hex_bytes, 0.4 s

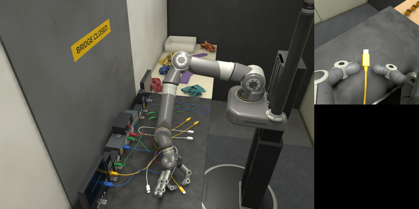R 78 1037 739, 28 68 -67, -87 -11 -48, 24, tips 0 -25 158, 30 123 158, 0 22 160, -30 124 158. Camera 1047, -2 58 82, 100 3 0

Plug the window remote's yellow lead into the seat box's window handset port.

801800801800800800E8780083A8028008008008007C27FE80081F7EB
